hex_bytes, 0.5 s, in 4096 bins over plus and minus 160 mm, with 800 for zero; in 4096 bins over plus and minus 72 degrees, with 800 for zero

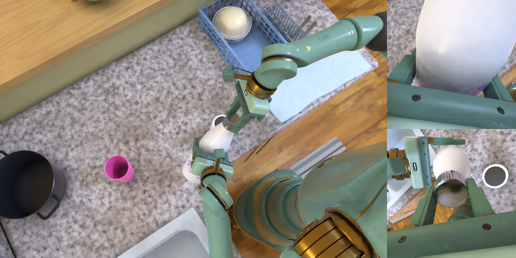R 106 768 252, -39 85 -37, -15 33 93, 44. L 48 904 213, -3 62 79, 93 31 -22, 79. Camera 1110, 0 96 29, 100 0 0

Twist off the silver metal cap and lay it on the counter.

7FC8037F280A8081B0B0E800800800800800800603
